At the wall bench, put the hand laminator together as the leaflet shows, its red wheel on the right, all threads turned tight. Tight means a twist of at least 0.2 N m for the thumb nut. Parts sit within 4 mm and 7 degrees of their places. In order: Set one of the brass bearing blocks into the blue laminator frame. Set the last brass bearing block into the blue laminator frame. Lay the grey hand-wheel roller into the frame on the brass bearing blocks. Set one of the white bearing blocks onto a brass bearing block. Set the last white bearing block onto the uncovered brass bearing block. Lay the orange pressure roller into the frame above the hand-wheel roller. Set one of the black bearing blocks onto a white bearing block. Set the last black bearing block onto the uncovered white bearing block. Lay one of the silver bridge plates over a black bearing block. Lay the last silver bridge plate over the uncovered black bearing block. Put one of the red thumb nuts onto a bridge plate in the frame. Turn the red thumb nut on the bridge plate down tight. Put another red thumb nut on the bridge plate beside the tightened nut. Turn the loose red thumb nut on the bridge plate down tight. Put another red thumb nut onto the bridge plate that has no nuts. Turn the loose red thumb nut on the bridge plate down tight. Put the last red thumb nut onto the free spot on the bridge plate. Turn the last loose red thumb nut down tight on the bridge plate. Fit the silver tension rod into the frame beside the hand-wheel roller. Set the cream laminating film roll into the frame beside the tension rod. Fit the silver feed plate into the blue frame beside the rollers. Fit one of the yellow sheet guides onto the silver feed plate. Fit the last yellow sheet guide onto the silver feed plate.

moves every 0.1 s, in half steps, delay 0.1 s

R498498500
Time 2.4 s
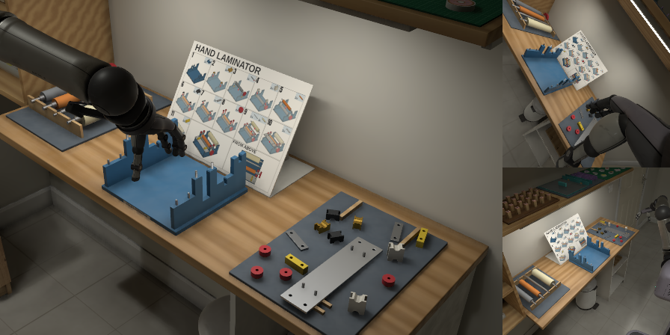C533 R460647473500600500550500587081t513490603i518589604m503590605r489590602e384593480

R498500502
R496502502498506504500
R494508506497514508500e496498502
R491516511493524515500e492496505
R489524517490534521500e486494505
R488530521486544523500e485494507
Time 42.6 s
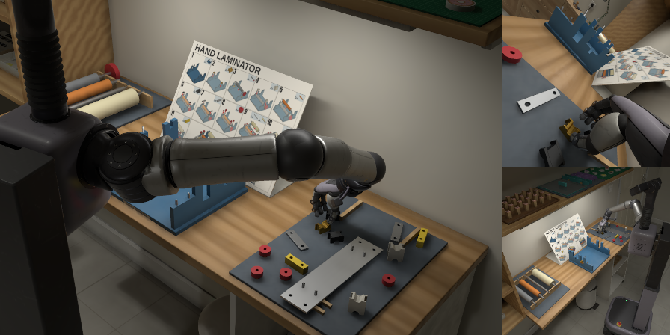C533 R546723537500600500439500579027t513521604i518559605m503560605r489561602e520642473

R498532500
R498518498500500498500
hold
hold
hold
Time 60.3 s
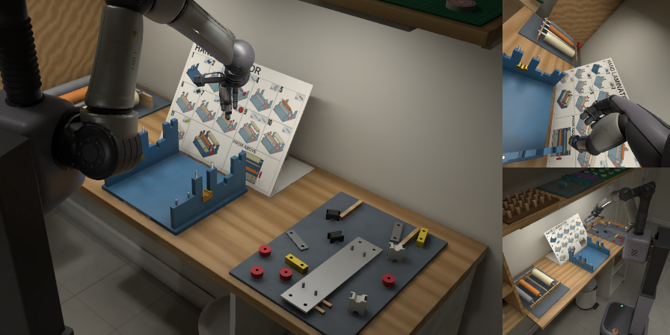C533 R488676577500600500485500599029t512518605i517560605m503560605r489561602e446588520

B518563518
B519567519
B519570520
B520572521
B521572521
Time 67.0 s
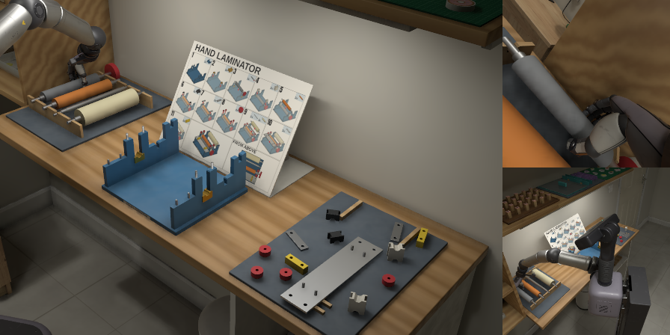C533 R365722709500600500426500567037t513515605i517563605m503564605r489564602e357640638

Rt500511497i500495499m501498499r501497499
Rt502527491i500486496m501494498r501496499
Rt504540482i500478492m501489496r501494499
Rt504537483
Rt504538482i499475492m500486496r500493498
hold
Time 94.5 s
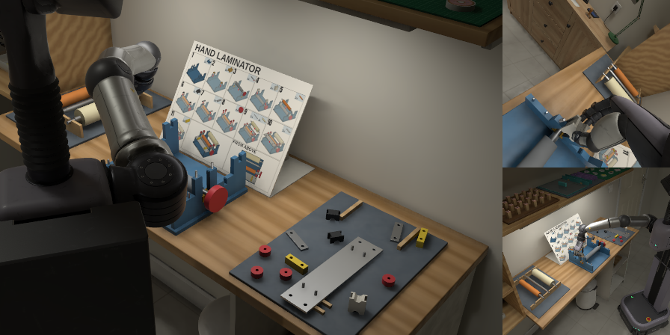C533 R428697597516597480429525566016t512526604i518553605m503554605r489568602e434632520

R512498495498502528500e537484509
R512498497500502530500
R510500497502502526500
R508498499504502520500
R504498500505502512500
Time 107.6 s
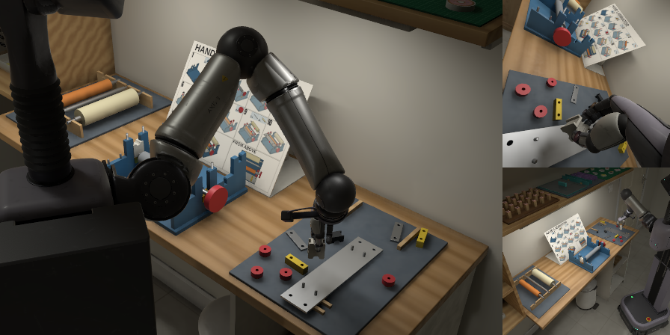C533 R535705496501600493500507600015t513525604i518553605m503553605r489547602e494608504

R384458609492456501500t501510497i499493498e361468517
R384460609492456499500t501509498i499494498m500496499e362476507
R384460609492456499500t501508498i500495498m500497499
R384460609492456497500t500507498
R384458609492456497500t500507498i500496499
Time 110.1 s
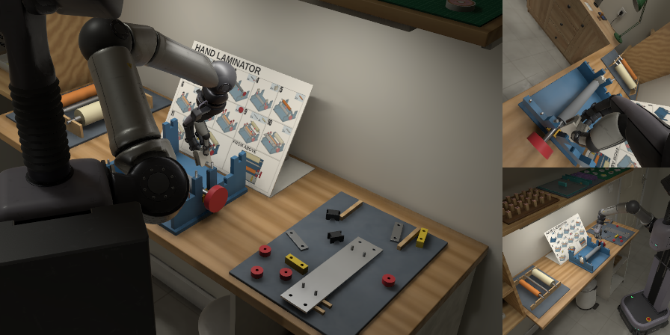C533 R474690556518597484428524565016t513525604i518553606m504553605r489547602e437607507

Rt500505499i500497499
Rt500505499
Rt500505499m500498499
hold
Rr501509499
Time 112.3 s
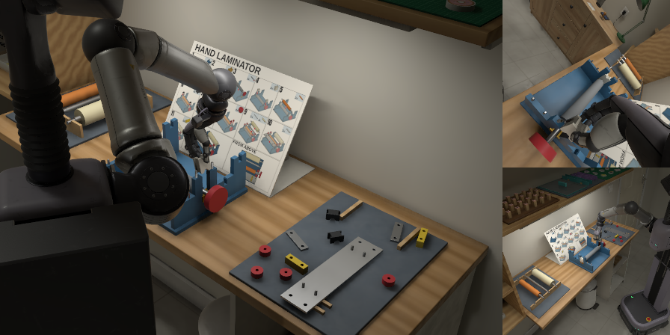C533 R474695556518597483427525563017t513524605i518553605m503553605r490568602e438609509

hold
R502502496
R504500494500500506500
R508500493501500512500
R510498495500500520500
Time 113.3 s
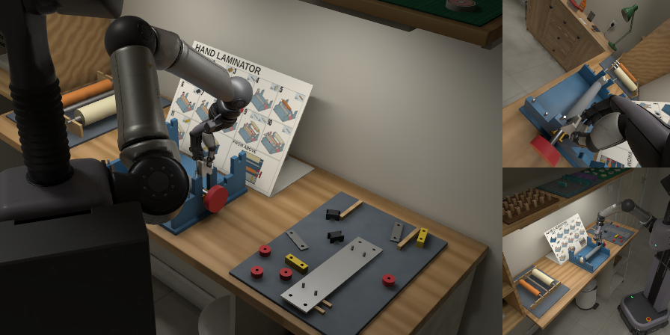C533 R476697555502598483424513564017t513524605i518553605m503553605r490568602e448609513

R500498498510500503500
R496500494516500497500
R493502490519500490500
R493504489521500488500
R495506490
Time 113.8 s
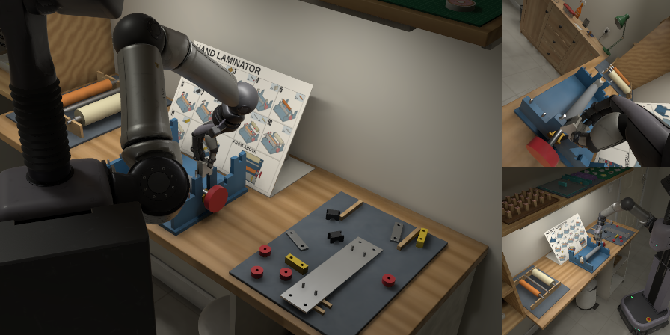C533 R476698555499599490424506565017t513524605i518553605m503553605r490568602e450607512

R495506492510500495500
hold
hold
R498500498
hold
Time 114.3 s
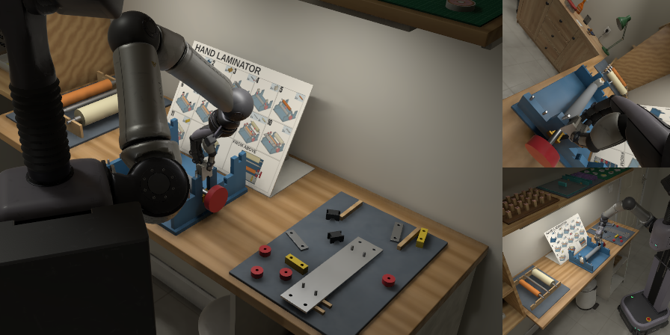C533 R476699554503600497425504566017t513524605i518553605m503553605r490568602e449606510

hold
R498512498
R498526498
R498540498500500498500
R498548498498500496500
R496546500496500494500
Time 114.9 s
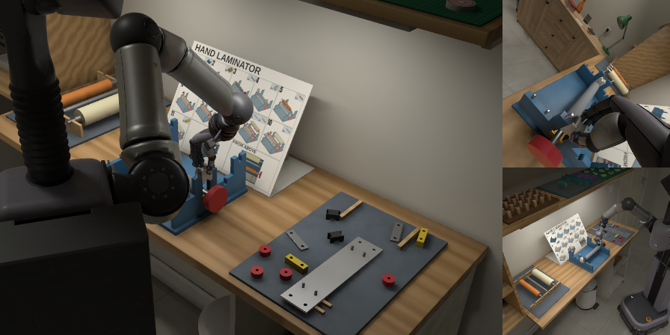C533 R476702554503600497425505566017t513524605i518553605m503553605r490568602e449607512

R496542498496500494500
R498528498
R498514498
hold
R498500498
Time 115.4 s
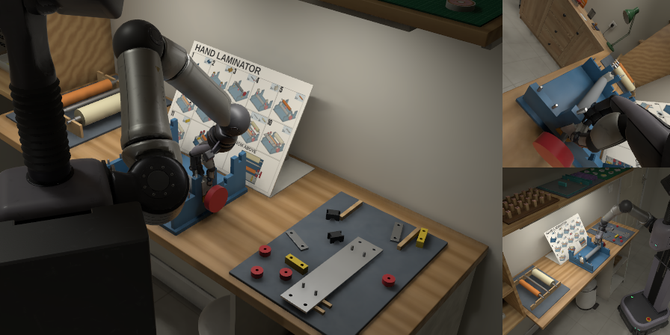C533 R476710554506600494425508565017t513523605i518552605m503552605r490568602e449612515

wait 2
Rt500503500i500499500m500499500
Rt501500500i500500501m500500501
Rt500499500i500502500m500502500r500502500
Rt500497500i500503500m500503500r500503500
Rt500496499i500504499m500504499r500505500
Rt500495500i500507500m500506500r500506500
Rt500497500m500505500r500502500
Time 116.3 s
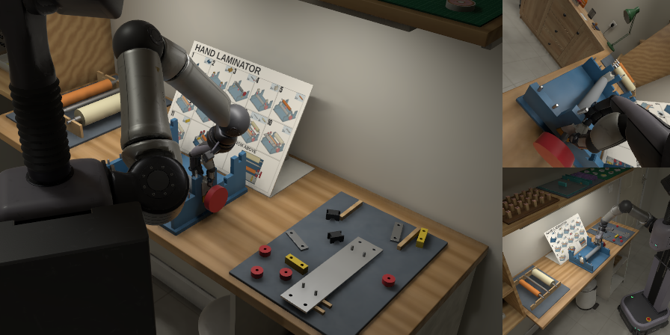C533 R475710554506600494425508565022t513521605i518555606m503555605r490571602e449612515

Rr500498500
Rr500495500
Rm500501500r500494500
Rr500493500
Rr500493500
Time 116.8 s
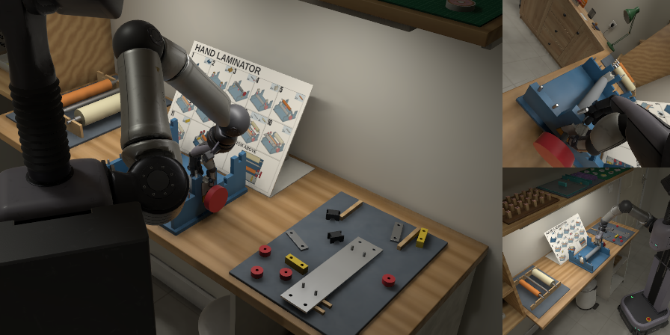C533 R476710554506600494425508565031t513517605i518561606m503560605r490570602e449612515

Rr500494500
hold
hold
hold
R498478498
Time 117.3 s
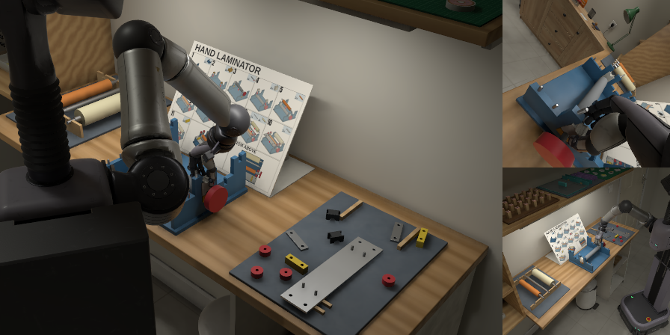C533 R476710554506600494425508565031t513517605i518561606m503561605r490562602e449612515

R498452500
R498414502
R497388512
R495390544
R493412585502502502500
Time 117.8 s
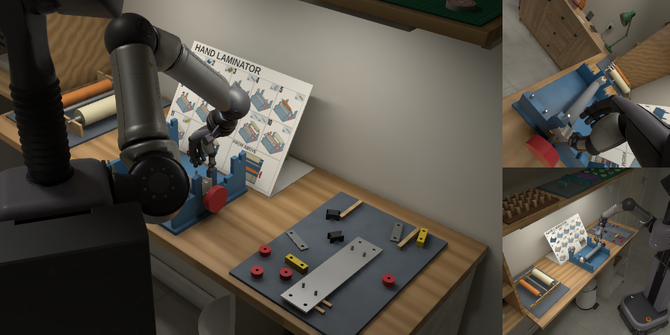C533 R476700555506600494425508565031t513517605i518561606m503561605r490561602e447607511

R491452619504502504500
R489486641504504506500
R488508651504502506500
R486516654506502506500
R486520652506502506500
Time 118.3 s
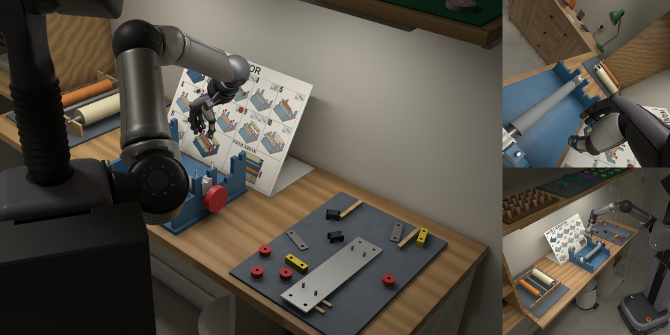C533 R474690579504600496425505566031t513517605i518561606m503561605r490561602e449611515

R487520645508504505500
R489518621
R493514593506502504500
R494508557
hold
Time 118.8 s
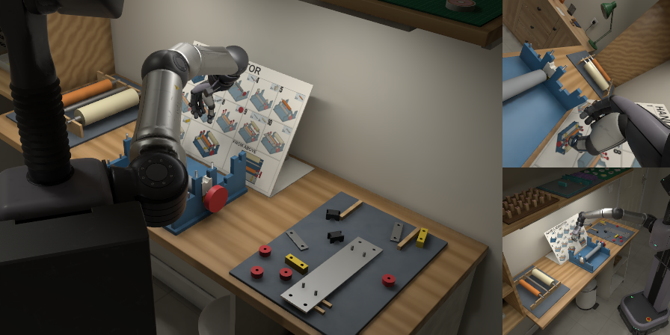C533 R472694605501600499426501568031t513517605i518561606m503561605r490561602e459630526

hold
R498498500
hold
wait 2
B503502500
B510506500
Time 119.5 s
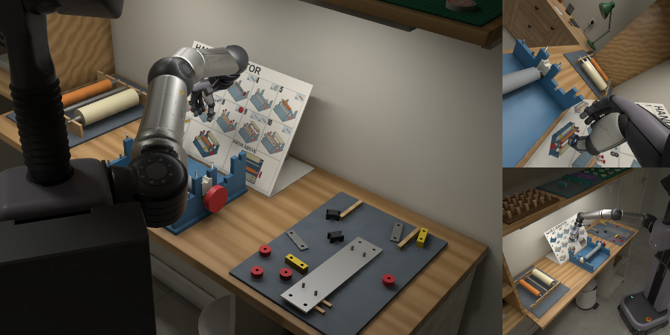C533 R472694607500600500426500568031t513517605i518561606m503561605r490561602e462634527

B518511500
B525515501
B532520501
B539524501
B544527500
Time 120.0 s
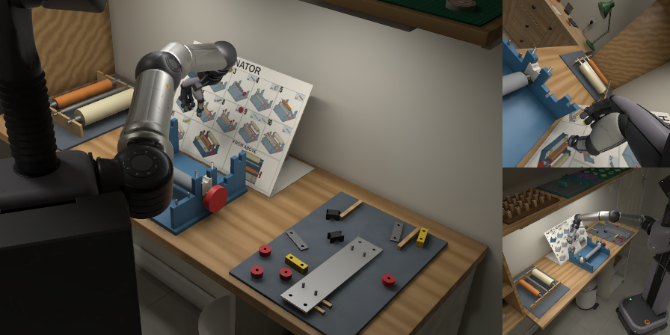C533 R463694614500600500426500567031t513517605i518561606m503561605r490561602e453634535

B549530501
B554533501
B558536501
B560537501
B562538501
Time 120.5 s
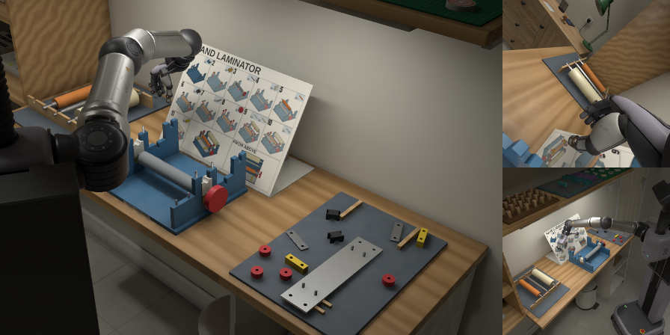C533 R440694634500600500426500567031t513517605i518561606m503561605r490561602e430634555

B563539501
B564539501
B563539501
B562538501
B559536501
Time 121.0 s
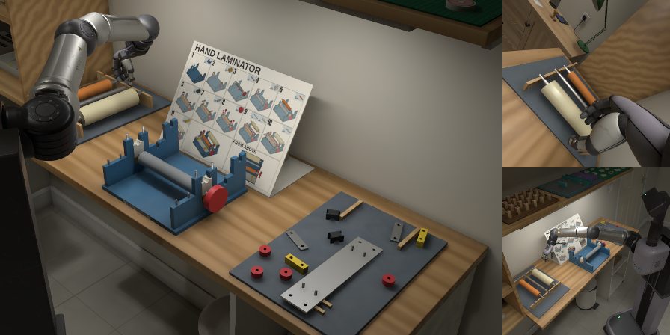C533 R410694660500600500426500567031t513517605i518561606m503561605r490561602e401634580

B555534501
B551531501
B546529501
B541525501
B534521501
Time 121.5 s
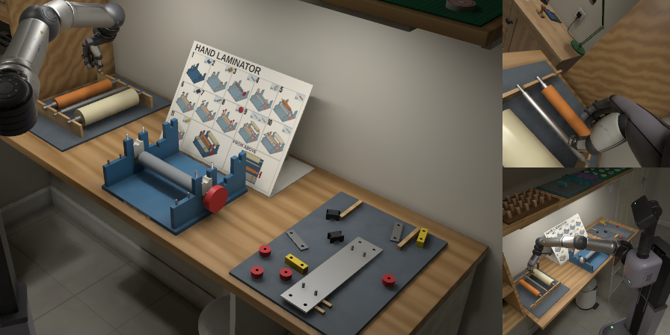C533 R387694679500600500426500567031t513517605i518561606m503561605r490561602e376634601

B528517500
B521513500
B514508500
hold
hold
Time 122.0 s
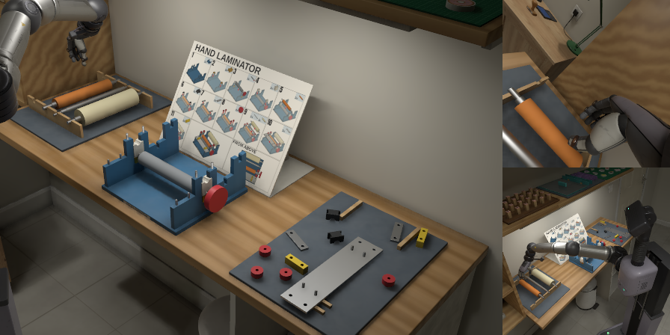C533 R372694691500600500425500567031t513517605i518561606m503561605r490561602e364634611

hold
hold
hold
hold
hold
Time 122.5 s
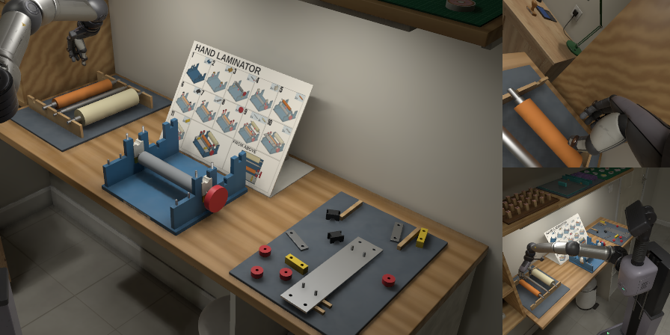C533 R373694691500600500425500567031t513517605i518561606m503561605r490561602e364634611

hold
R500510496t500498499i500503499m500503500r500502500
R498524498t500491499i500510499m500510500r500510500
R498544500i500509500
R496556502t500493500
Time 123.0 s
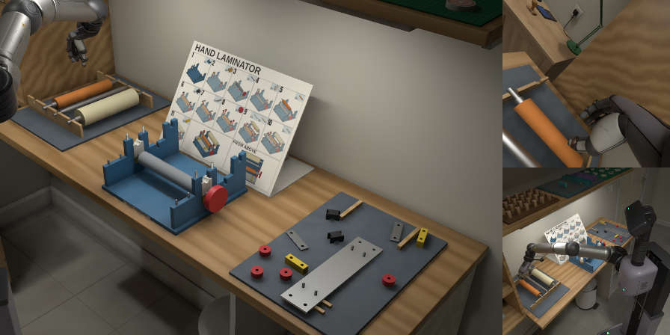C533 R373695691500600500425500567036t513515604i518564605m503564605r490564602e364635612

R498558500500502500500
R498548500
R498530498
hold
hold
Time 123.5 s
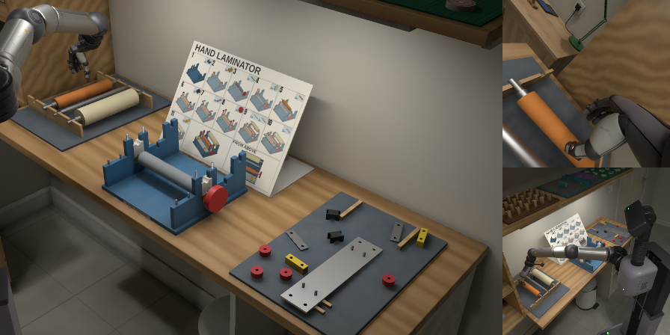C533 R372705692500600500426500567050t512508604i518570605m503571605r490571602e364640613

hold
hold
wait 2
R500520498
R498542498
R498562498
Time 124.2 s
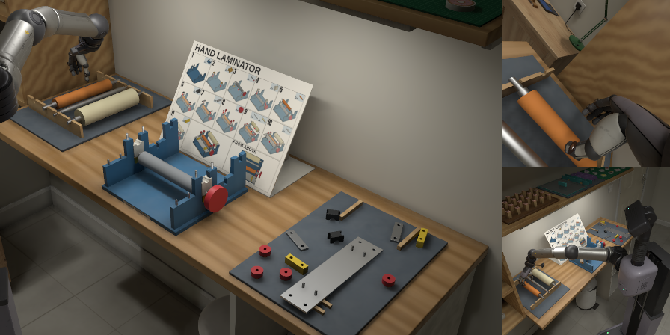C533 R372707692500600500426500567050t512508604i518570605m503571605r490571602e364641613

R498568498502500502500
R500566498
R498558496
R500540496
hold
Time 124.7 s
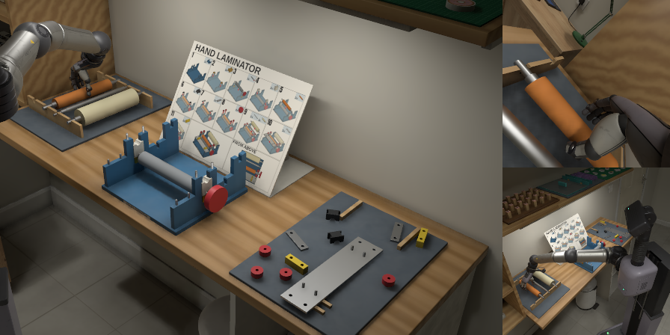C533 R372720692499600500426499567050t512508604i518570605m503571605r490571602e366649614

hold
hold
hold
Rt500505500i500496500m500496500r500496500
Rt500513500i500488500m500488500r500488500
Rm500488500r500488500
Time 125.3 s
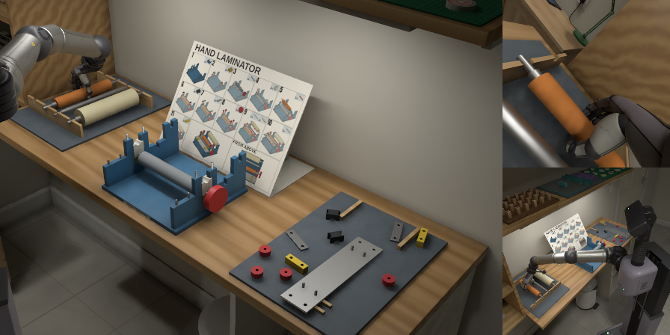C533 R372722692499600501426499567046t513510604i518568606m503569605r490569602e367651614

Rt500501500i500498500m500498500r500494500
Rt501511498i499495499m500498499
Rt503528491i499486496m500494497r500497500
Rt505540482i499478492m500489496r500494499
Rt504537483i499478492
Rt504538482i499476492m501487496r500493498
